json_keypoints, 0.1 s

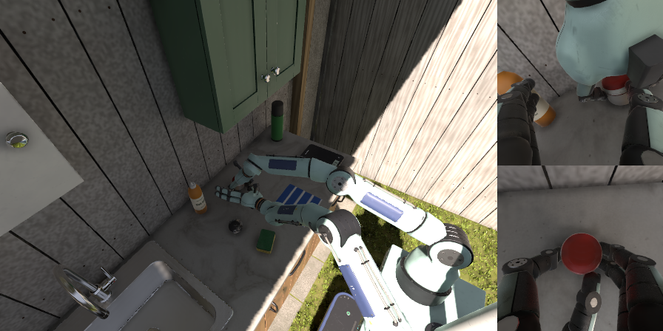R 932 -145 31, 50 -8 -86, -16 -99 0, 53, tips 0 -38 176, 15 37 178, -15 38 178. L 903 -74 91, 98 -11 -14, -16 -89 -42, 152, tips 0 93 176, 15 -91 178, -15 -91 178. Camera 329 456 1030, 46 -53 -72, -80 -60 -7
{"right": {"points": [872.3, -136.0, 135.0, 937.6, -109.4, 31.3, 926.3, -181.5, 31.3], "thumb": [0.0, -38.0, 176.3], "index": [15.2, 37.2, 177.9], "middle": [-15.2, 37.6, 178.0]}, "left": {"points": [785.3, -60.2, 107.6, 889.6, -150.5, 54.9, 917.2, 3.2, 127.7], "thumb": [0.0, 92.7, 176.3], "index": [15.2, -90.6, 178.0], "middle": [-15.2, -90.6, 178.0]}}

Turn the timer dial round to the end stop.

{"right": {"points": [872.2, -135.9, 135.0, 936.4, -116.6, 31.3, 927.3, -173.9, 31.2], "thumb": [0.0, -14.2, 169.3], "index": [15.2, 18.8, 173.7], "middle": [-15.2, 18.2, 173.8]}, "left": {"points": [787.5, -48.3, 107.4, 891.9, -138.6, 54.8, 919.4, 15.1, 127.5], "thumb": [0.0, 91.1, 176.5]}}
